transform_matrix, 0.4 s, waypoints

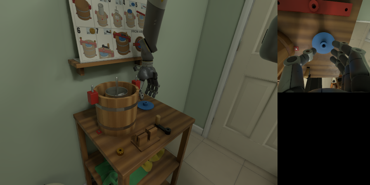R 639 45 86, 0 -5 -100, 19 -98 5, 47, tips 0 -36 176, 30 34 178, 0 34 178, -30 34 178. Base. Camera 55 491 438, 75 -51 -42, -54 -84 5
matrix: 0.982 0.189 0.005 0.639 0.189 -0.981 -0.052 0.045 -0.005 0.052 -0.999 0.086; gripper: 0.047; thumb: 0.000 -0.036 0.176; index: 0.030 0.034 0.178; middle: 0.000 0.034 0.178; ring: -0.030 0.034 0.178
base: 0.000 0.000 0.000

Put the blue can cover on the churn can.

matrix: 0.977 0.214 0.013 0.641 0.214 -0.975 -0.057 0.043 0.000 0.059 -0.998 0.038
